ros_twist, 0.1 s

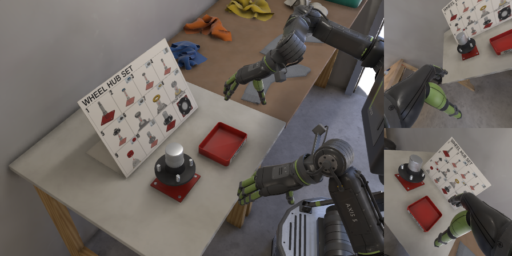R 493 -4 214, 0 0 -100, 100 0 0, 96, tips 15 -12 123, 21 106 124, 4 106 125, -13 107 122, -28 104 102. L 398 357 226, 0 0 -100, -100 0 0, 96, tips 15 12 123, 21 -106 124, 4 -106 125, -13 -107 122, -28 -104 102. Base. Camera 473 884 989, 15 -68 -72, -98 -22 0

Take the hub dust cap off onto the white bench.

right_twist: {linear: {x: 0.003, y: 0.010, z: -0.001}, angular: {x: 0.00, y: 0.00, z: 0.00}}
right_gripper: {position: 0.096}
right_thumb: {thumb_x: 0.000, thumb_y: 0.000, thumb_z: 0.000}
right_index: {index_x: 0.000, index_y: 0.000, index_z: 0.000}
right_middle: {middle_x: 0.000, middle_y: 0.000, middle_z: 0.000}
right_ring: {ring_x: 0.000, ring_y: 0.000, ring_z: 0.000}
right_little: {little_x: 0.000, little_y: 0.000, little_z: 0.000}
left_twist: {linear: {x: 0.003, y: 0.009, z: -0.004}, angular: {x: 0.00, y: 0.00, z: 0.00}}
left_gripper: {position: 0.096}
left_thumb: {thumb_x: 0.000, thumb_y: 0.000, thumb_z: 0.000}
left_index: {index_x: 0.000, index_y: 0.000, index_z: 0.000}
left_middle: {middle_x: 0.000, middle_y: 0.000, middle_z: 0.000}
left_ring: {ring_x: 0.000, ring_y: 0.000, ring_z: 0.000}
left_little: {little_x: 0.000, little_y: 0.000, little_z: 0.000}
cmd_vel: {linear: {x: 0.091, y: 0.153}, angular: {z: 0.04}}
